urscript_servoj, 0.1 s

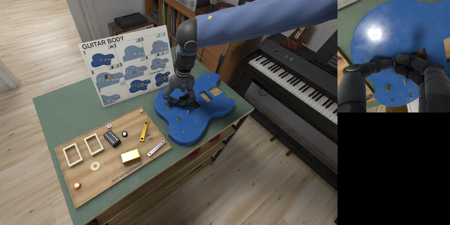R joints 116 34 -126 104 -65 15 -94, 775 -224 57, 0 0 -100, -34 -94 0, 8, tips 0 -17 159, 15 15 160, -15 13 160. Torso joints 636. Base. Camera 328 86 699, 51 -30 -81, -44 -90 5
servoj([2.0224, 0.5997, -2.2076, 1.8108, -1.1277, 0.2653, -1.6449])
rq_move(241)
set_thumb([0.000, -0.017, 0.159])
set_index([0.015, 0.015, 0.160])
set_middle([-0.015, 0.013, 0.160])
set_torso([0.636])
set_base([0.000, 0.000, 0.0000])

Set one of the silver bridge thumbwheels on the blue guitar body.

servoj([2.0190, 0.5998, -2.2080, 1.8109, -1.1254, 0.2612, -1.6445])
rq_move(255)
set_thumb([0.000, -0.014, 0.158])
set_index([0.015, 0.012, 0.159])
set_middle([-0.015, 0.011, 0.159])
set_base([0.000, 0.000, 0.0002])
